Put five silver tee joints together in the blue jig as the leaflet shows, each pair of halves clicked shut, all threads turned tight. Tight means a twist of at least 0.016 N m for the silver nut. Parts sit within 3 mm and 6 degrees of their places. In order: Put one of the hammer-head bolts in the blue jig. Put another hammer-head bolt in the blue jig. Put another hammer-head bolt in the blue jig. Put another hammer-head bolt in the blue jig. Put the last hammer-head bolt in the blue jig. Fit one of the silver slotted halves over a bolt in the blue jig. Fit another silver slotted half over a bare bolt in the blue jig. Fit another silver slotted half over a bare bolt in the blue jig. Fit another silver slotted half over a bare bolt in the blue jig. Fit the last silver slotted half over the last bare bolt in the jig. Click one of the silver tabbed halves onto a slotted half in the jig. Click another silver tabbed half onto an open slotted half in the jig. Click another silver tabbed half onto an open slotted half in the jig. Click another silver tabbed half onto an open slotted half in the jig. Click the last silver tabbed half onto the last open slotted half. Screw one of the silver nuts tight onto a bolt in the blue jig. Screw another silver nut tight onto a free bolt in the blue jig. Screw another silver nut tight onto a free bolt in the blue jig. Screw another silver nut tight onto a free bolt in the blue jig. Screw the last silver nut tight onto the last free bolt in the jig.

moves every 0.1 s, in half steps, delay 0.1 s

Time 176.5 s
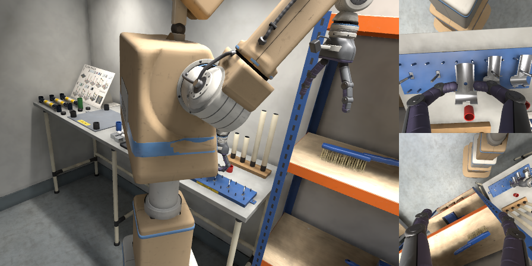C522 R583533412500600500465500594126t500426646i500574647e552468366 L532648499500600501419500559026t500522630i500479631e510553540

hold
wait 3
L496498499
hold
hold
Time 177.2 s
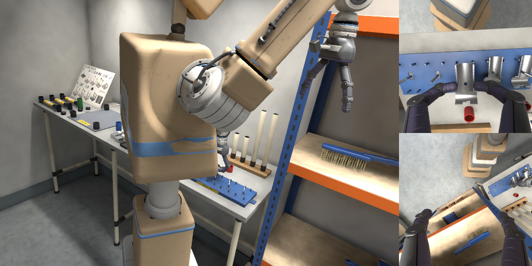C522 R583533412500600500465500594126t500426646i500574647e552468366 L532648500500600500419500559026t500522630i500479631e510554540

L498496499
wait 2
L501498498498498499500
L501500498
L499502498
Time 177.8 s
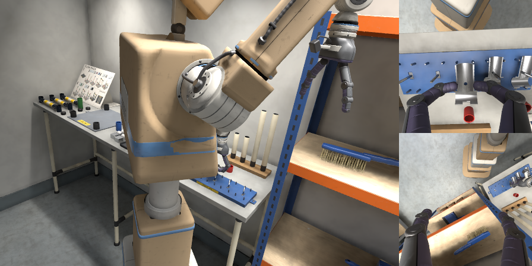C522 R583533412500600500465500594126t500426646i500574647e552468366 L533648500500600499419500558026t500522630i500479631e509554541

L498502499
L498504499
L499504498
L499504498
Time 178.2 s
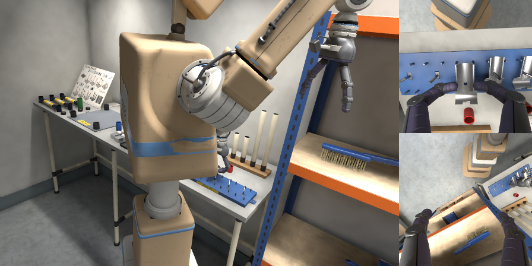C522 R583533412500600500465500594126t500426646i500574647e552468366 L533650500500600500419500558026t500522630i500479631e509555540

L499506498
L498506499
L498506499
L498508499
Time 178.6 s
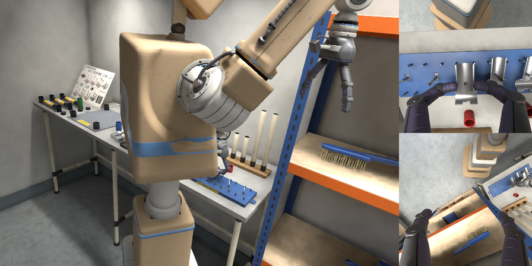C522 R583533412500600500465500594126t500426646i500574647e552468366 L533652500500600500419500558026t500522630i500479631e509556540

L497508497
L496508499
L498508499
L498508499
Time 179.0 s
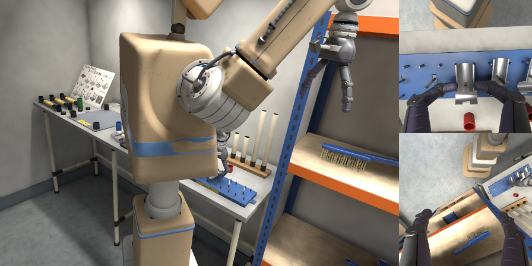C522 R583533412500600500465500594126t500426646i500574647e552468366 L532654500500600500419500558026t500522630i500479631e509557539

L499508498
L499508498
L498508499
L498508499
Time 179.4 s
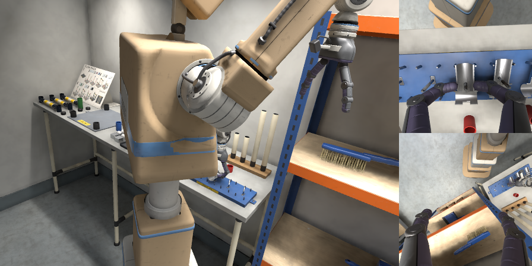C522 R583533412500600500465500594126t500426646i500574647e552468366 L533656500500600500419500558026t500522630i500479631e508559539

L498508499
L499508498
L499508498
L499508498
